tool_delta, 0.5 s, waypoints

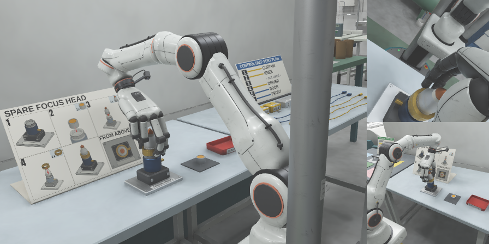R -125 421 1107, 0 100 0, 65 0 -76, 70, tips 21 20 177, 34 112 178, 9 111 178, -14 57 94, -30 55 85. Base. Camera 543, -1 30 95, 100 5 0

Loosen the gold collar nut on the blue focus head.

R500501500500500492467t501516498i500486500m500487499r500501498l500500499
